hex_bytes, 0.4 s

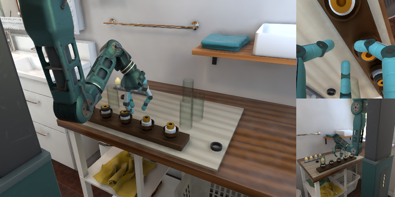R -68 433 802, 0 100 0, -100 0 1, 41, tips 0 -31 151, 23 13 151, -25 14 151. Base. Camera 528, -2 44 90, 100 4 0

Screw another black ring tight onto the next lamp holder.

88C99D7B98017FC44CAB08007E381283F8238197C8827818800800800
